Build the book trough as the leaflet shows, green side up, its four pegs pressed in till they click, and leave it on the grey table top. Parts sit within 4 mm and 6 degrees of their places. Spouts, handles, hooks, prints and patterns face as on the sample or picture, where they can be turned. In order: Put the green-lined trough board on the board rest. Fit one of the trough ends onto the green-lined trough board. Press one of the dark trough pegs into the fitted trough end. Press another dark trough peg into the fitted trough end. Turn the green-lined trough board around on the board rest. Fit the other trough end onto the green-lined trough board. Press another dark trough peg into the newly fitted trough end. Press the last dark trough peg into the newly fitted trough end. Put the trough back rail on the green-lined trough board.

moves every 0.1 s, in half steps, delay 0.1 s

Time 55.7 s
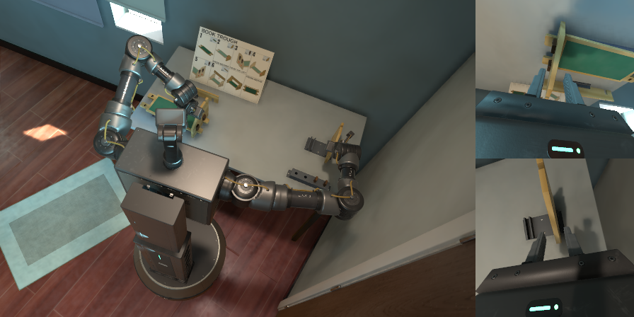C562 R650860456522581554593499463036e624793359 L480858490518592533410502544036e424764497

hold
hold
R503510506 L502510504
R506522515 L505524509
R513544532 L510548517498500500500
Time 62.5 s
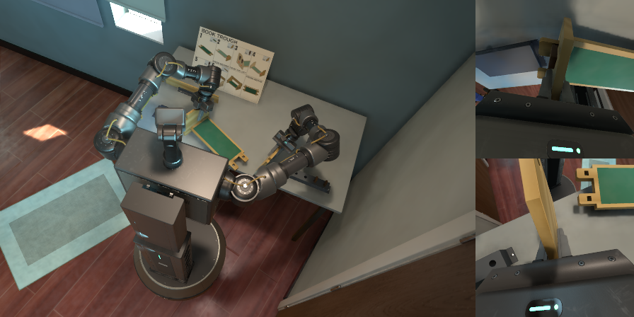C562 R572875448449578464422477558011e611788416 L482874496479593469572493431011e445781494

R458518515511482513500 L525496491498466498500e487502507
R466514514511490513500 L519496492496474498500e485508508
R477508509507496511500 L513496495496482498500e491510505
R489502505505500507500 L506496497e491504505
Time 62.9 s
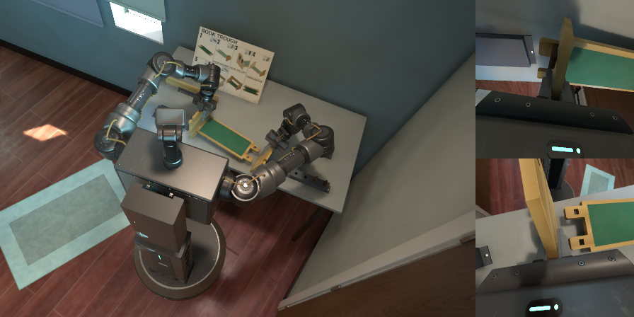C562 R564879450448576462418467547011e607791422 L487874495486593466585493448011e444782495

Le494500503
L500498498496500496500
hold
hold
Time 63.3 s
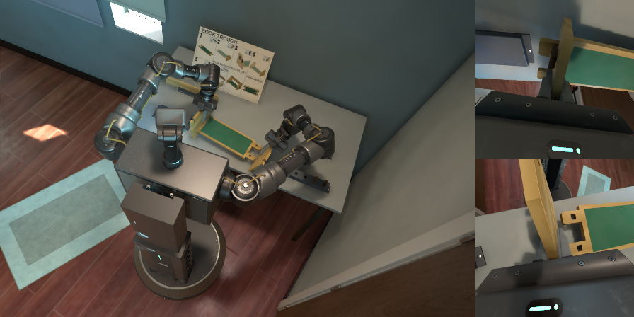C562 R564879451446576464419464546011e608792421 L487874495488593465587492451011e443783496

hold
L500496498
hold
R498500500498500502500
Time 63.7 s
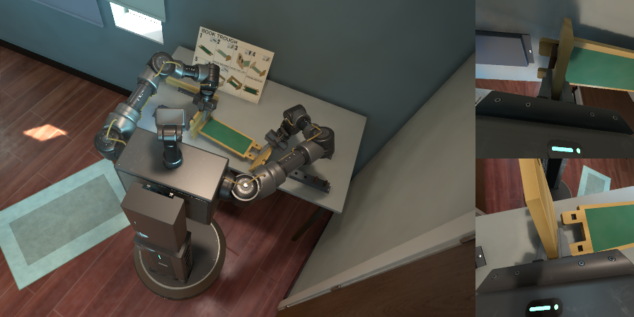C562 R564879451446576464419464547011e608792421 L487874495488593465587492451011e443783496

hold
R496502500
R496504500500500502500
R496506500500498504500
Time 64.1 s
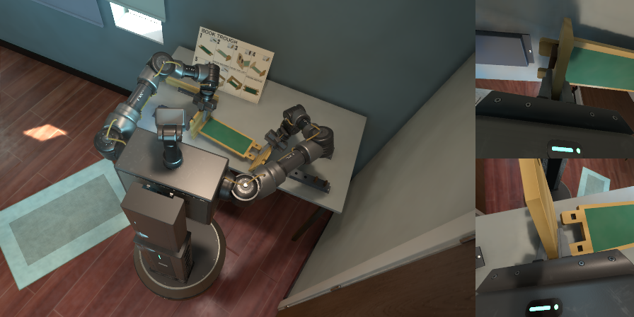C562 R563880451445575463419464547011e607792422 L487874495488593465587492451011e443783496

R498504500
R496500502
R492496503
R487494505
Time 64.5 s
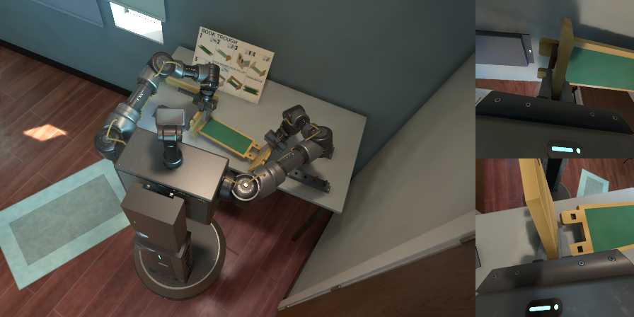C562 R562881451444574463419463546011e607793423 L487874495488593465587492451011e443783496

R487492507
R489492505
R496490502
R500490498
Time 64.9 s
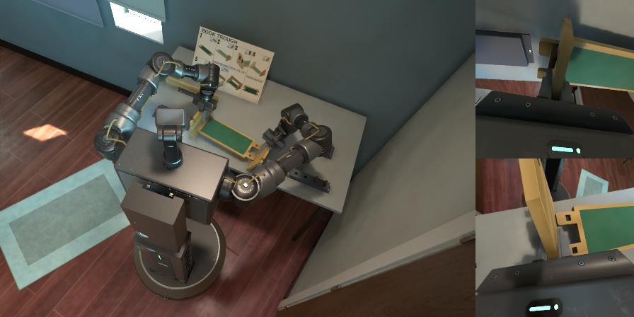C562 R560879452445574463419463546011e606793424 L487874495488593465587492451011e443783496

R502490498
R500490500495500493500
R496490502488500483500
R491492505483500472500
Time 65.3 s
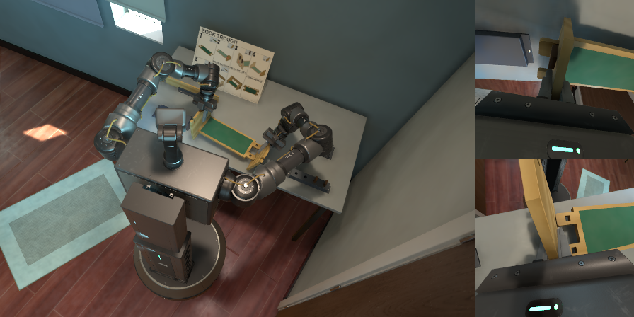C562 R561878452447575461418466547011e606792424 L487874495489593464587492451011e443783496

R487496507481500470500
R485498508483500472500
R483500508485500476500e452480551
R483500508490500483500e453478541
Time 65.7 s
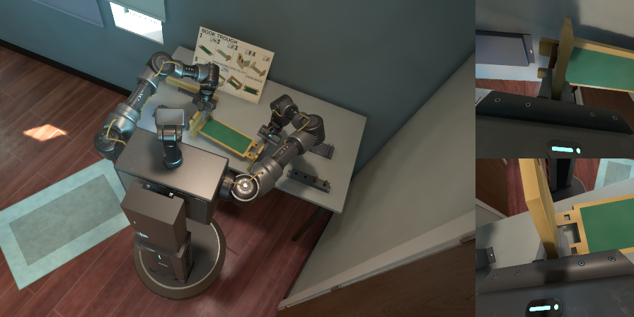C562 R559877454463579452414490550011e598789433 L486874495488593464587492451011e443783496

R481500510493500489500
R483500508496500496500
hold
hold
